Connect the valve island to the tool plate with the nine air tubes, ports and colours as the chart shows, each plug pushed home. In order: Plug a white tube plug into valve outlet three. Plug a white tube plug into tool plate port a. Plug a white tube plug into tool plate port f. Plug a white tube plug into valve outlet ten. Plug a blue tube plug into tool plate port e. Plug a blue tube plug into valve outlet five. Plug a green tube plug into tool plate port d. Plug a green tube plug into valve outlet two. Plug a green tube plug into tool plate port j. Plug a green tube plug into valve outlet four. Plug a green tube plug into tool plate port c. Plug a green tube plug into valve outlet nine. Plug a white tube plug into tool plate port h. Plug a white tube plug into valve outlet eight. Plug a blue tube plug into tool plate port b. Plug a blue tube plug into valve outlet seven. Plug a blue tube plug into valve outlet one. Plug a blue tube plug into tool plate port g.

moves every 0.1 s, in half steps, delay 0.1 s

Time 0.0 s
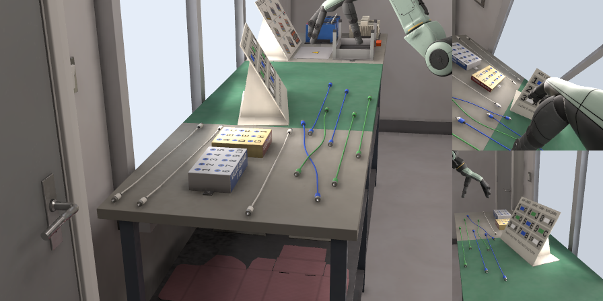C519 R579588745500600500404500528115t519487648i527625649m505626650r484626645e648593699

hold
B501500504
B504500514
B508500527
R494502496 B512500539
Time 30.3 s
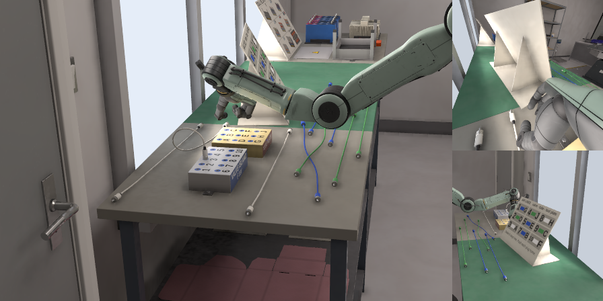C519 R497647748473588540584500555016t522532629i523581631m508553589r487549579e566619673

hold
R496512515502492499500t500498500i499503500
R492522530502486499500
R489528538500482500500
R487530539501482502500
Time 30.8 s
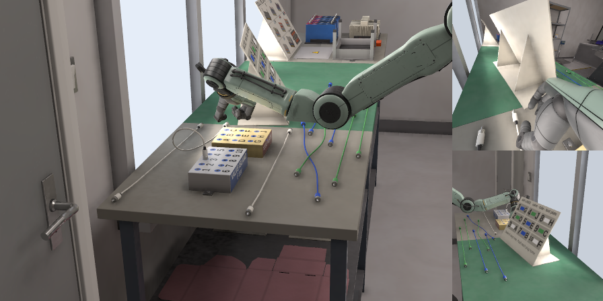C519 R496650752472588539581499559018t522530629i523583631m508553589r487549579e567619674

R492530530501486502500
R494526520500490500500
R495522513500494500500
R497518508
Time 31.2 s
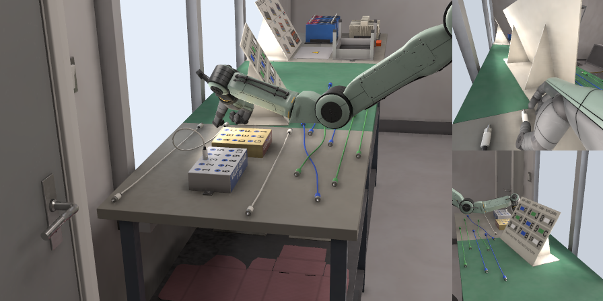C519 R494656758468588536574500567019t522530629i522584631m508553589r487549579e569620677

R498516505501498502500
R500512504
R501506502
R500506500t500499500
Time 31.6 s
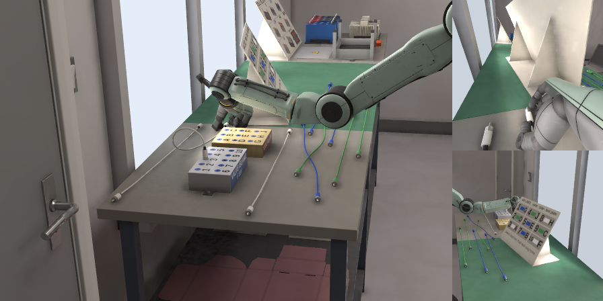C519 R493659760467587535573500569019t522530629i523583631m508553589r487549579e569620677

hold
Rt500504500i500496500
Ri501495500
hold
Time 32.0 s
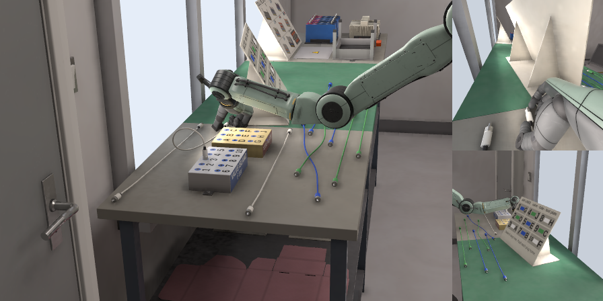C519 R493659760466587536573500569018t522530628i523582630m508553589r487549579e569621677

Rt500503500i501495500
Rt500500499i500498499
Rt500506497i501492496m500500497r500500498
Rt501513495i502487494m500500496r500500496
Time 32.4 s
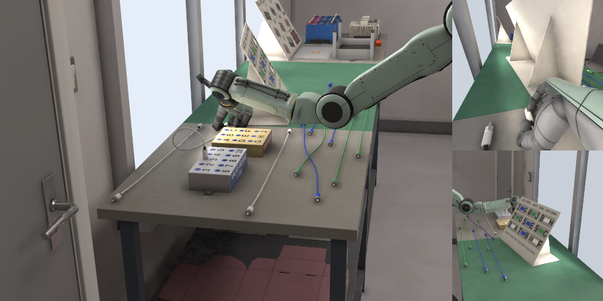C519 R493660760466587535573500569013t523533628i524578630m508553589r487549579e569621677

Rt501515495i503486494
R500498500t501516495i503484494m500500496r500500497
R500490500m500500496r500500497
R500476500t501507499i501493499m500500496r500500497
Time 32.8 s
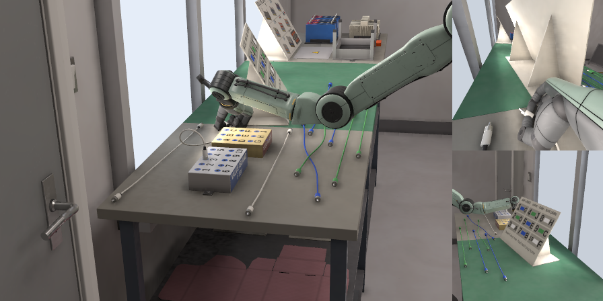C519 R493660760467587535573500569000t523542625i525569627m508553585r487549575e569621677

R500466500t501503500i500497500m500500496r500501497
R500470500t501501500i500498499m500500496r500501497
R500486500t501505499i500494498r500501497
Rm500501497r500501497
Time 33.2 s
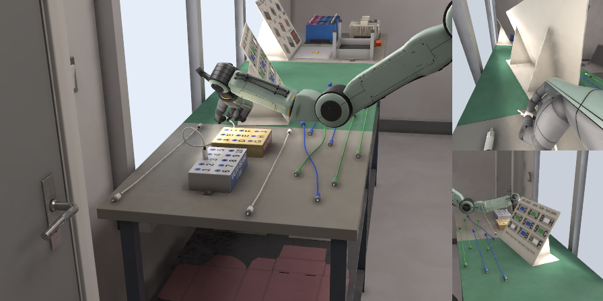C519 R493654760466587535573500569000t523541627i525569629m508553579r487550571e569620678

Rr500501497
Rt501507498i501493497m500501498r500501498
R497498495499494498500r500501499
R490494489496486495500
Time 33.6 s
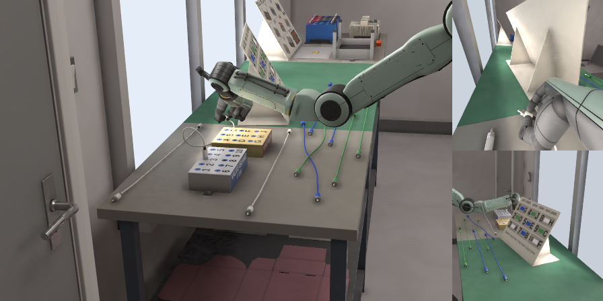C519 R493654760467587535573500569000t523542627i524569630m508554576r487551568e569620678

R482488480494474492500
R473484471490460489500
R468482464488452484500
R464478461491446480500
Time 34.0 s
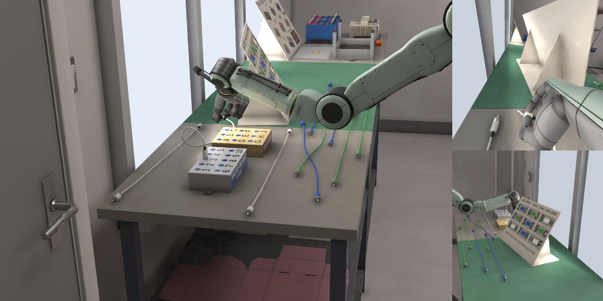C519 R489652755466591524557499582000t522542628i524569630m508554576r487552567e569621677

R463478460493444479500
R463480460492444479500t502508497i502492496
R463478460494442478500t502507498
R463478458498442477500t502508497i502491496
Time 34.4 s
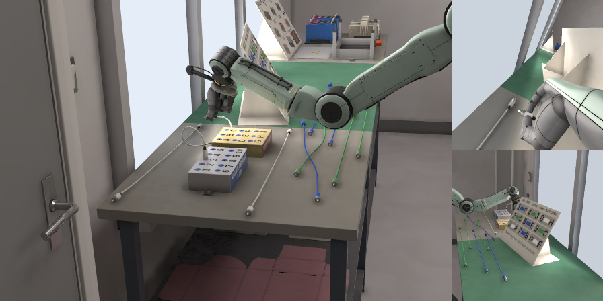C519 R482647745476597506518499598000t522542628i525569630m508554576r487552567e568620676

R464480457501444478500t502510496i501489495
R466480456502444477500t502512494i501488493
R466482456507444477500t502514493i502487492
R466482456508444479500t502512494i502488493
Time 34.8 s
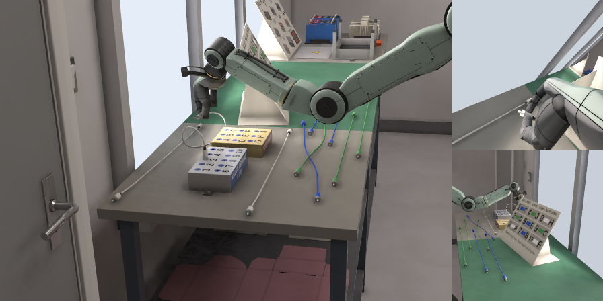C519 R474643735494600499474499597000t523542628i524568630m508554576r487552567e564616675

R468480455510442480500t503513493i503487492
R473480455513444481500t503515492i503485491
R474482453515444484500t503516492
R475482452517444485500t503517492i502483490
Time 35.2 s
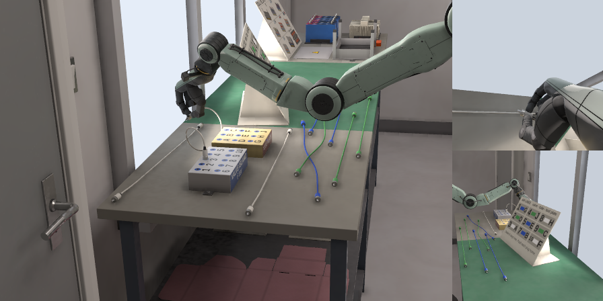C519 R468639725509599509435499576000t523542628i526568631m508554576r487552567e561613672

R480484452519444484500
R484486452521444488500
R491488453522444490500
R498488457523444492500
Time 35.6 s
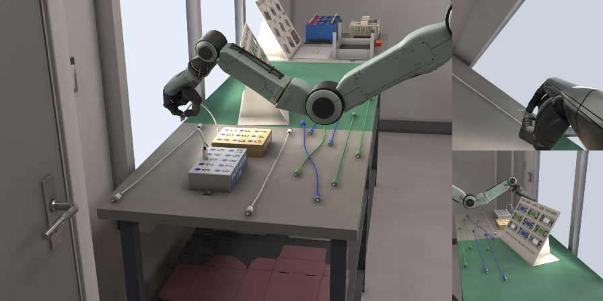C519 R463635715512595529409499541000t523543628i524568631m508554576r487552567e561615667

R505488463522444494500
R510490469523444498500
R513490476524444500500
R520490482522444501500
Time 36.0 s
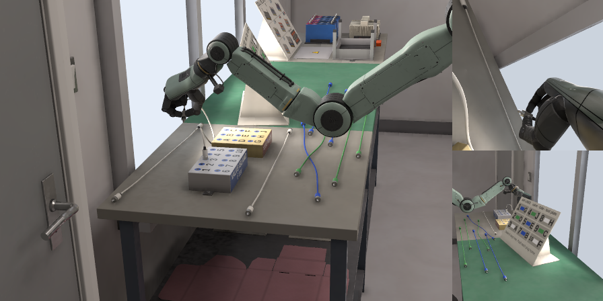C519 R463632708498587549400499498000t523543628i524568631m508554576r487552567e566623664

R522490485522444505500
R524492489521446508500
R527492492519446509500
R530492493518444511500
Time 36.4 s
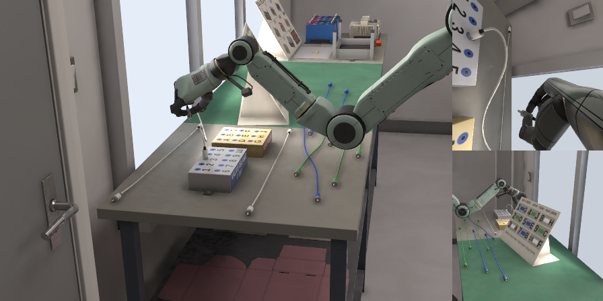C519 R467629704472576558410500456000t523543628i524568631m508554576r487552567e575632665

R531492496518444514500
R533492500516444515500
R534492502515442517500
R535494504511442519500
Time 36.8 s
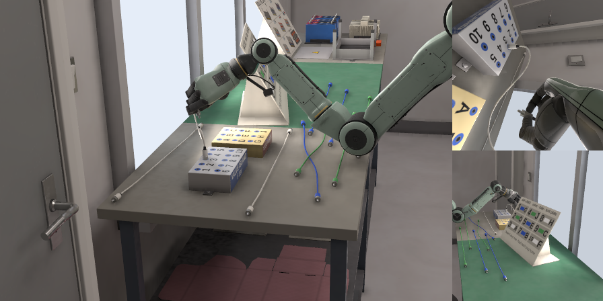C519 R472626702440563549437501422000t523543628i524568631m508554576r487552567e585638670

R536494505508444521500
R536492507506442522500
R536498507505442520500
R537506509503444521500
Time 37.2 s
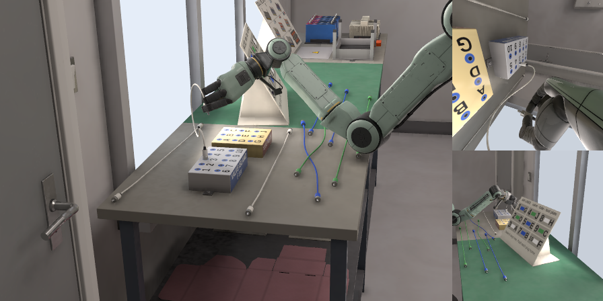C519 R479624701415548521477501403000t523543628i524568631m508554576r487552567e591639678

R530526508500454518500
R520552506498470510500
R511560504498484505500t504515492i503485491
R504552500t504513494i503487493
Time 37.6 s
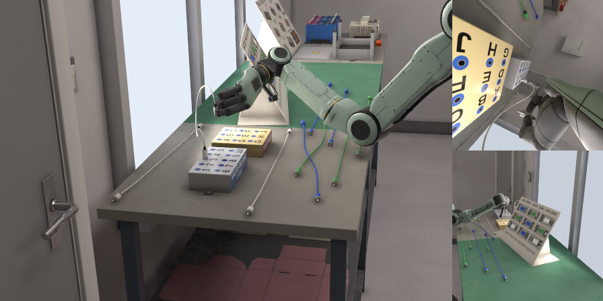C519 R485629701407536491510502401000t523543628i524568631m508554576r487552567e593637684

R503534501t503509496i501491495m500500499r500501499
R501514502501500497500t502507497i499492495
hold
R500500500t502508497m500500501
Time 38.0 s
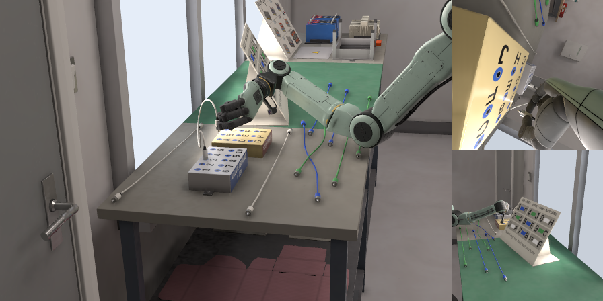C519 R486637701407535489513502401000t524542628i524568631m508554575r487552567e594638684

hold
hold
hold
hold
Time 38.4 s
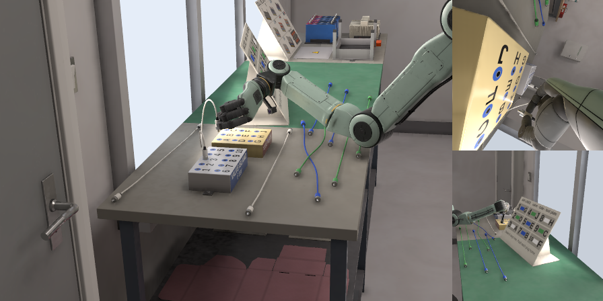C519 R486637701407535489513502401000t524542629i524568631m508554576r487553566e594638684

R497510499491500500500
R496518497483500497500
R497520499486500498500
R498516501491500500500t502510496i502491495r500499501
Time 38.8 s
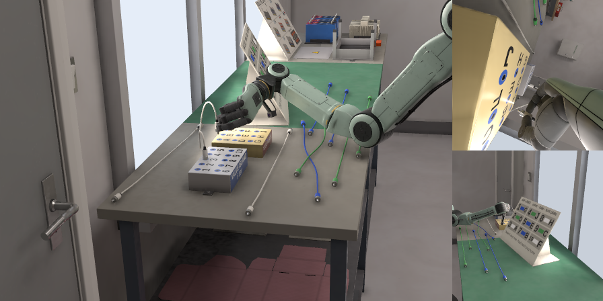C519 R486639701408536486513495401000t524542629i524568631m508554576r487553566e594638684

R500516500t502508497i501492496
R499514498
R499514498
R500512500
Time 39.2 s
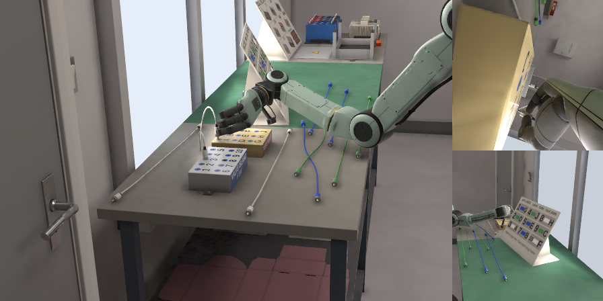C519 R485642701408535485513491401000t524542629i524568631m508554576r487552567e595638684

Rt503510496i502491494
Rt503511495i502489493
Rt503513494i503487492
Rt503514493i503485491
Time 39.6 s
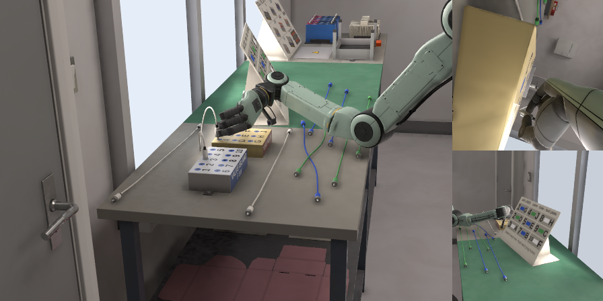C519 R485643701407535485513491401000t524543628i524569631m508554576r487552567e595638684

Rt503516492i503484490
Rt503516492i502482488
Ri501481487
hold
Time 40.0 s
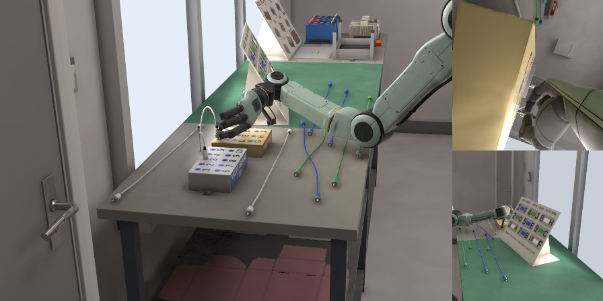C519 R485643700408535485513491401000t523543628i527569632m508554576r487552567e595638683

Rt505516492i503483489
hold
hold
hold
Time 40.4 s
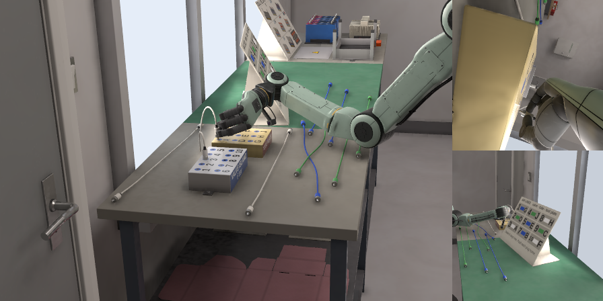C519 R485643701408535485513491401000t523543628i525569631m508554576r487552567e595638684

hold
R503510501
hold
R505510502
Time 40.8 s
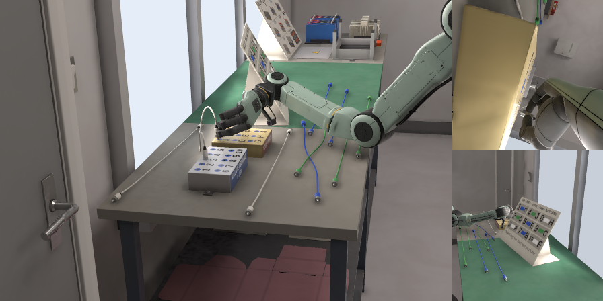C519 R485643701407535485513491401000t523543628i525569631m508554576r487552567e595638684

R505510502
R505512502
R507512501
hold
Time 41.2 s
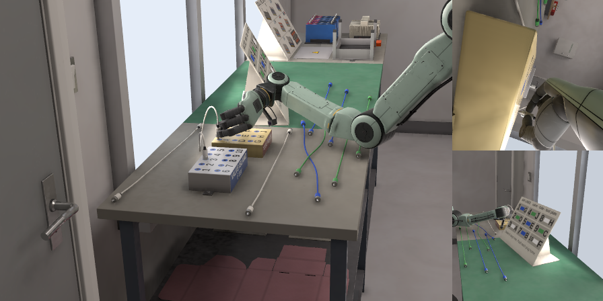C519 R486643701407535485513491401000t523543628i525569631m508554576r487552567e595638683

hold
hold
hold
hold
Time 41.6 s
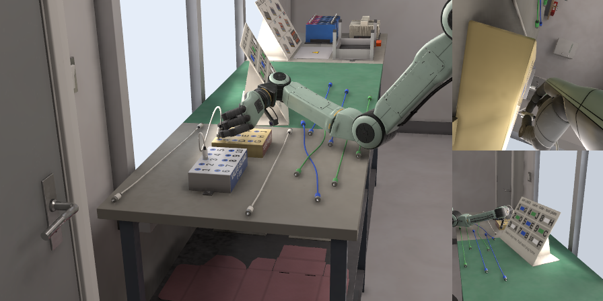C519 R487643701407535485513491401000t524543629i525569631m508554576r487552567e596639683

hold
hold
hold
hold
hold
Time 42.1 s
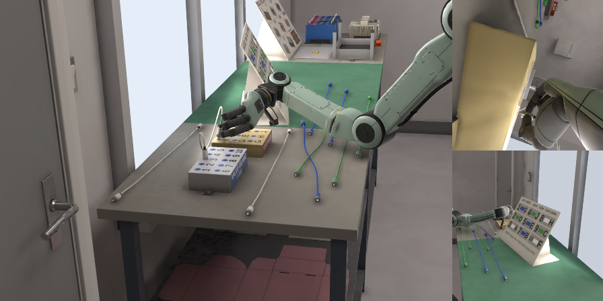C519 R487643701407535485513491401000t524543629i525569631m508554576r487552567e596639683

R498498501
R498490501
R498480501
R500474500t503512494i502486491
R500474500t502508497i501490494m500500499r500501499
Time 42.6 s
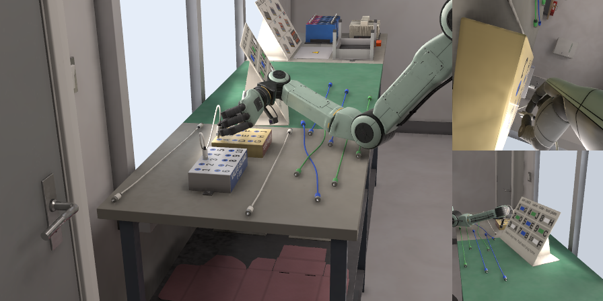C519 R487641701408535485513491401000t525543629i525569631m508554576r487552567e596638684

R500480500t501507497i502491495
R500488500
hold
hold
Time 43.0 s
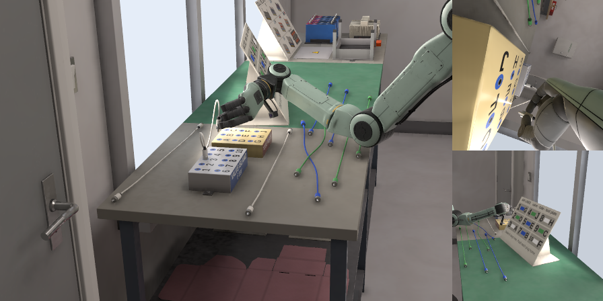C519 R487637701408535485513491401000t525542629i524568631m508554575r487552567e595638684

hold
hold
hold
hold
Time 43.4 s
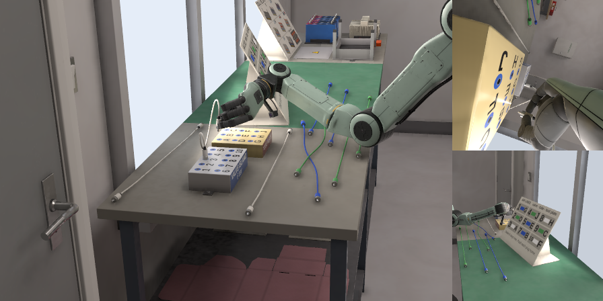C519 R487637701408535485513491401000t525543629i525568631m508554575r487553566e595638684

hold
R500510500506500499500
R500520500511500499500
R499520498511500499500
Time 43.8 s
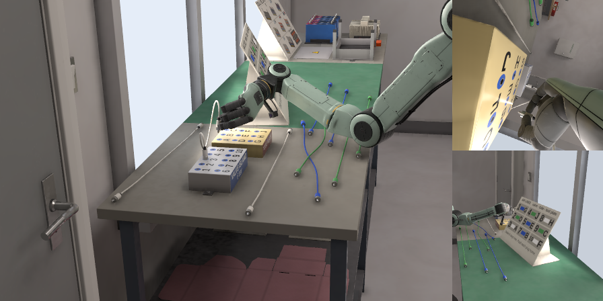C519 R487638701408536486513494401000t525543629i525568631m508554575r487553566e595638684

R500518500
R500514500
R500514500
R500512500
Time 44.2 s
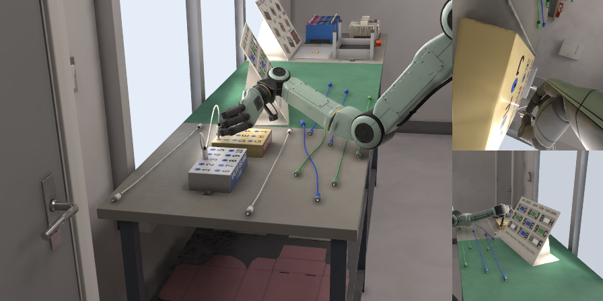C519 R487642701408536487513498401000t525543629i525568631m508554575r487553566e595639683

R500512500
Ri502490494m500500501r500499501
R500508500t501509495i502489493
Rt502511495i503487492
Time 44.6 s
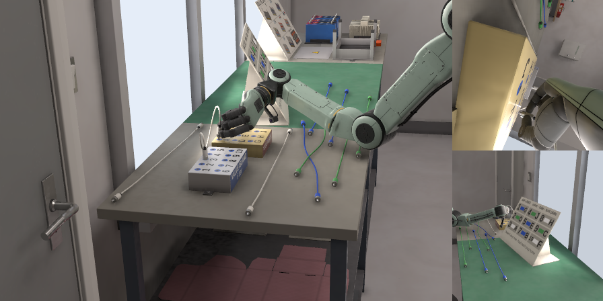C519 R487643701408536487513498401000t524543629i525568631m508554575r487552567e596639683

Rt502513493i503486491
Rt503515493i503484491
Rt502517492i502483489
hold
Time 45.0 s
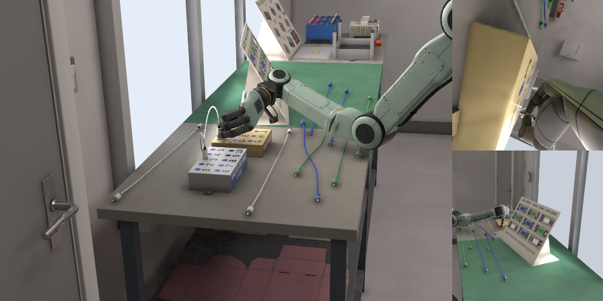C519 R487644701408536487513498401000t524542629i524568631m508554576r487552567e596639683

Rt503517491
hold
hold
R500510500
R499516503
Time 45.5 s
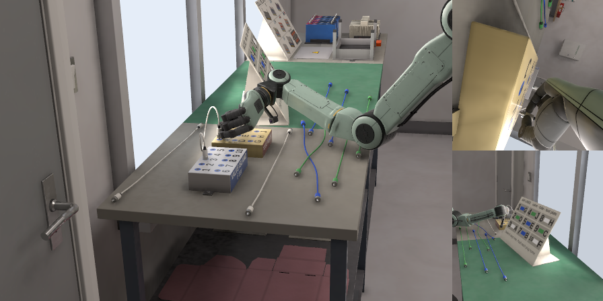C519 R487644701408536487513498401000t524542629i525568631m508554576r487552567e596639683

R499522503
R499526503
R499530503
R499530503
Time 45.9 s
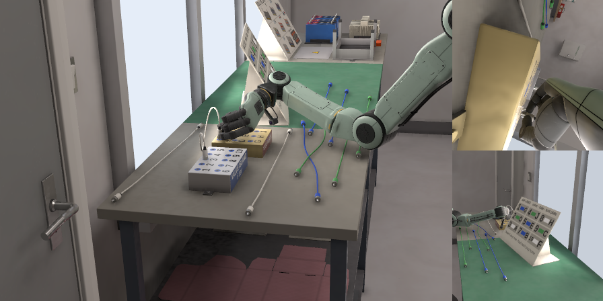C519 R487645701408536487513498401000t523543629i524568631m508554576r487552567e596639683

Rt502517491i503483490
R499524503
hold
hold
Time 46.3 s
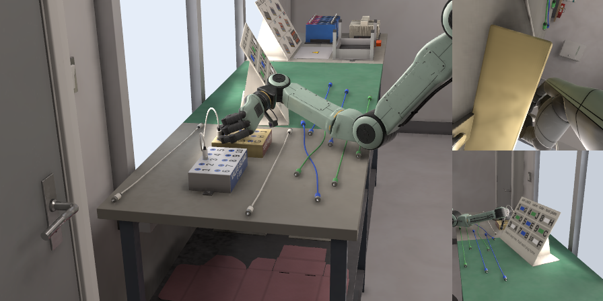C519 R487647701407535487513498401000t522543629i526569631m508554576r487552567e596639683

R502524504501500497500
R502522504
R501512502
R502502499t502512493i501486491
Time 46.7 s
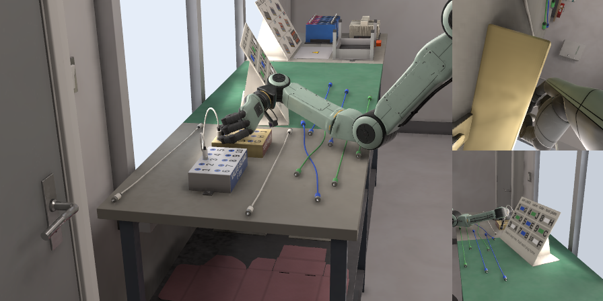C519 R487646701408536487513498401000t522543629i527569632m508554576r487552567e596639683

R502500499t501504498i500495498
Rt499500500i498500500
Rt499500500i498501500
Rt500499500i499502500
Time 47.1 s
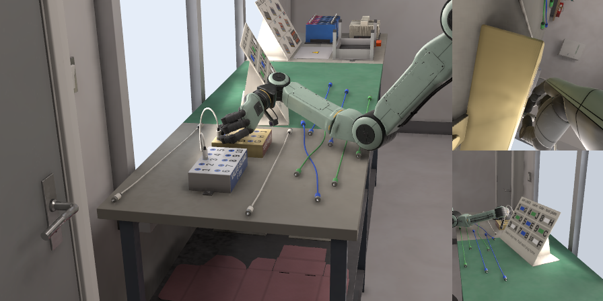C519 R487646701408537487513497401000t522543629i527569632m508554576r487552567e596639683

Rt500498500
Rt500496500i500503500
Rt500494500i499508500m500499504r500499503
Rt500496500i498508499m500499507r500499506
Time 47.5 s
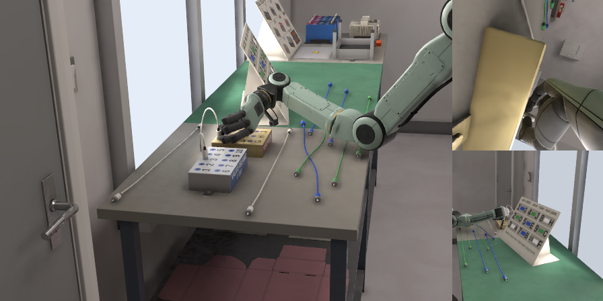C519 R487646701408537487513498401004t522540629i527571632m508554576r487551568e596639682

Ri498507499m500500507r500499506
Ri497502499m499500507r500499507
Ri498498500m499500506r500499506
R498498501i499497500m500499505r500498505
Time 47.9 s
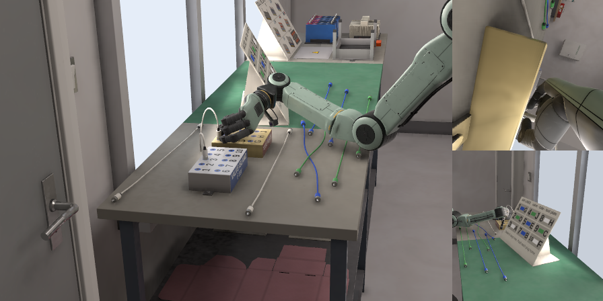C519 R487646701408537487513498401010t522537629i524579630m508553585r487550576e596639682

Rm500500502
R503498501m500500502
R514486502
R526472503
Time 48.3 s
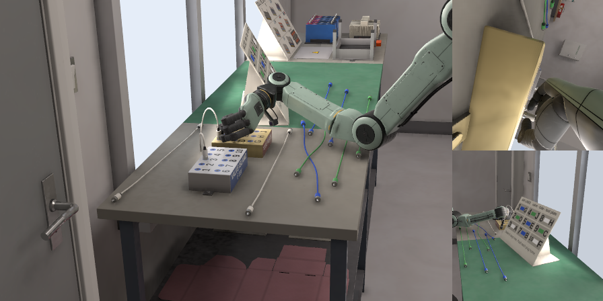C519 R487646701408537487513498401009t522537629i523576631m508552589r487548579e596639683

R536462505
R536458505501504497500
R511464504502510490500
R478476501500518482500t500498500i500502500
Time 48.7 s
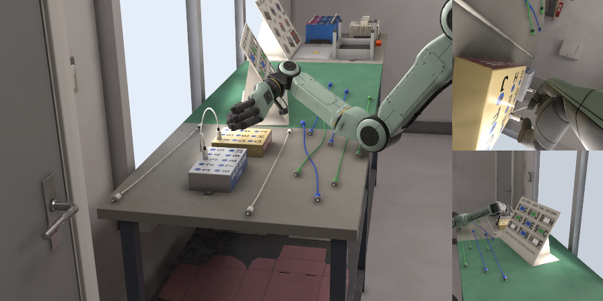C519 R494637703408539490510499401009t522537629i523576631m508552589r487548579e599641683

R447486496499528474500t500496500i499503500
R426492493497538466500
R420496484496544462500i500502500
R422496475494548463500
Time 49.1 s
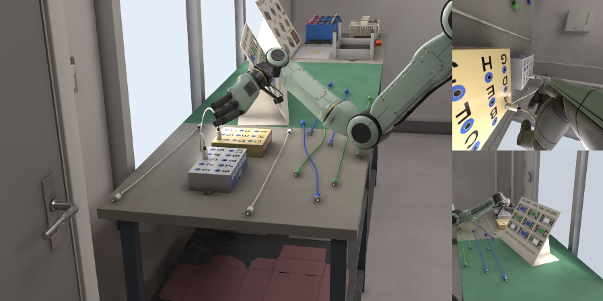C519 R482635703419558510486498401014t522533629i523579631m508553590r487548580e592638681

R427498466490552465500
R433502461487554467500
R440504453484554470500
R446504446484554475500
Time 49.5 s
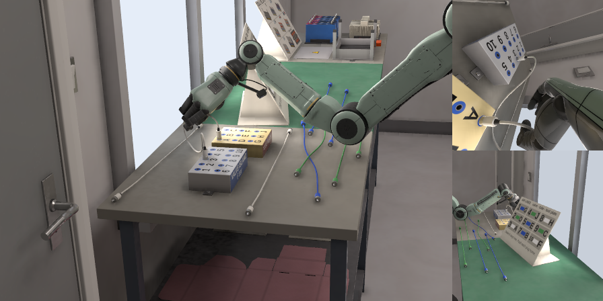C519 R468637696447579531448499415014t522533629i523580631m508553590r487548580e579631674

R453506438481554478500
R458508434480556481500
R462508434477556484500
R467508434475556485500
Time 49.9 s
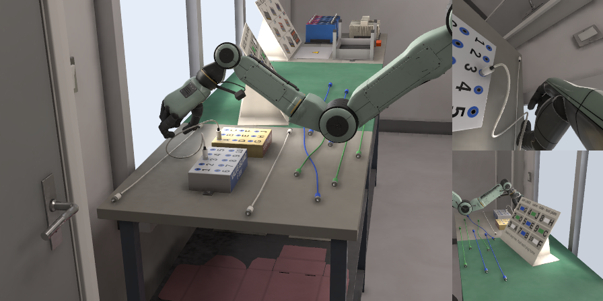C519 R459639682476591534417499444014t522533629i523580631m508553590r487548580e569626664

R469508437474556488500
R469506439472554491500
R472506440471554496500
R472504445471554498500
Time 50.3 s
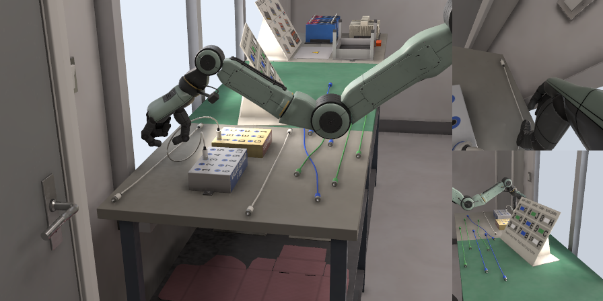C519 R453640668497598519401500484014t522533629i523580631m508553590r487548580e562620656

R475506446470554501500
R475504447469554505500
R477504447471554509500
R476502449472554511500
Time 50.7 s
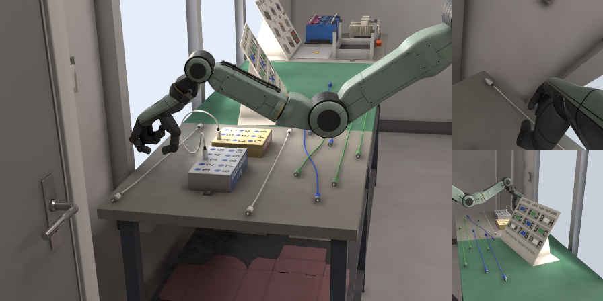C519 R447641655499600496403500526014t522533629i523580631m508553590r487548580e558617649

R476502449471554514500
R478502448473554517500
R479504450476552520500
R480502452479552521500
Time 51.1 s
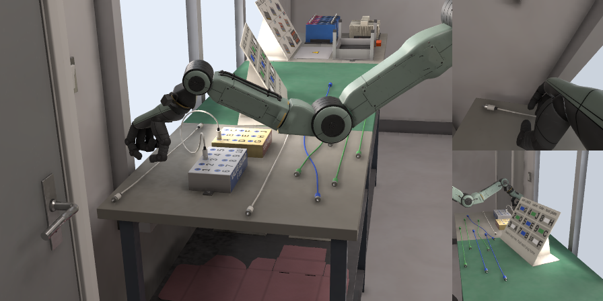C519 R442642643482596478422500563014t522533629i523580631m508553590r487548580e559618642

R479506455483548521500
R479514459487540519500
R479526470491526513500
R482530480495514509500
